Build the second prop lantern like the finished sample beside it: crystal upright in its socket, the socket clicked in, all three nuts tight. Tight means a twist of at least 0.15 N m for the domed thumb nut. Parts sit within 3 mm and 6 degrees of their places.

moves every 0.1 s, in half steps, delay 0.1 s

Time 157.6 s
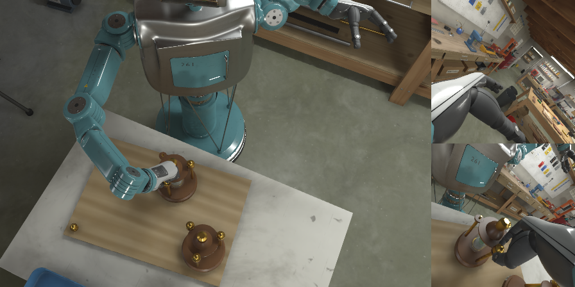C565 R465818362500600500583500556009t516529624i515564625m507544571e406785401 L602735428538515409411477460096t515512623i521394624m504394625e594736522

R500500498500604500500m500500497
R500500498498612500500t502511497i501490497m500500497e406490543
R500500498500610498500t502512497i501489497m500500497
R500500498500606498500m500500497
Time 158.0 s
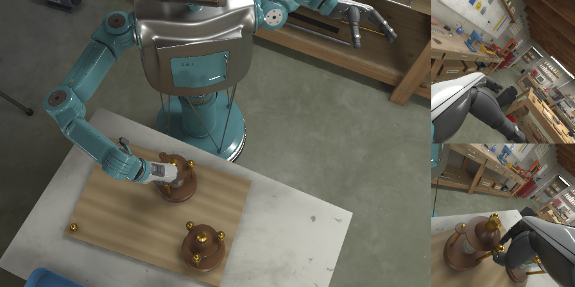C565 R465818361499600500600501495009t514530624i517563625m507544568e391784407 L602735428538515409411477460096t515512623i521394624m504394625e594736522

R498500498500600498500m500500497
R498500500500598498500m500500497
R500500500500600500500e513492492
R500500498500606500500
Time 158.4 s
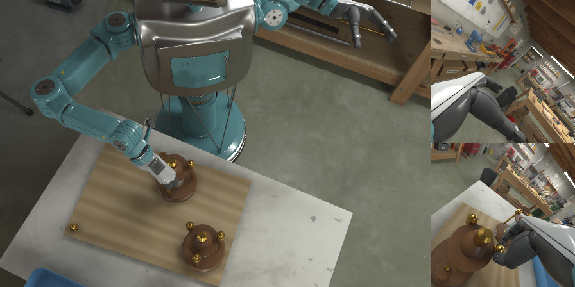C565 R465818361500600500570500429009t514530624i516563625m507544564e384780411 L602735428538515409411477460096t515512623i521394624m504394625e594736522

R500500498500604500500
R500500498498568500500
R500500498498526500500
Rt504513496m500501500
